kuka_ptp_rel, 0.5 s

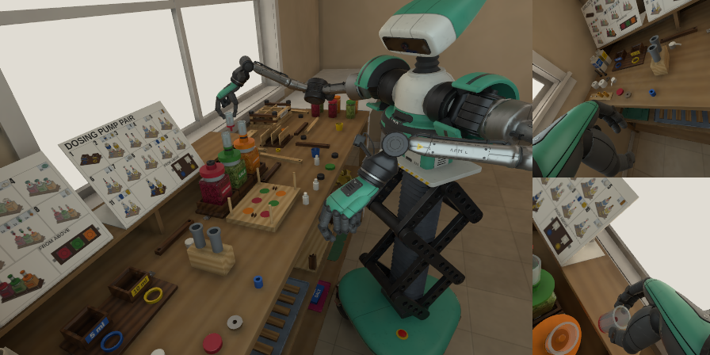R joints 63 59 -26 78 53 -85 16, 572 -493 268, -1 0 -100, 96 -27 -1, 28, tips 15 23 124, 23 67 125, 6 66 125, -10 42 56, -22 42 51. L joints 114 84 -105 122 71 -65 42, 463 314 207, -1 0 -100, -100 1 1, 38, tips 15 -20 125, 24 -73 125, 7 -73 126, -10 -40 66, -21 -39 60. Torso joints 307. Base. Camera 734 817 670, -19 -85 -48, -96 27 -10

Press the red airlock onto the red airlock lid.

R: PTP_REL {A1 7.59, A2 -8.78, A3 -3.91, A4 -7.77, A5 -4.56, A6 -0.28, A7 -2.03}
R: GRIP(13.2)
L: PTP_REL {A1 0.06, A2 0.06, A3 0.05, A4 0.21, A5 -0.06, A6 -0.13, A7 0.12}
L: GRIP(38.3)
SET_base({forward -0.2, left -0.2, turn_left 0.03})
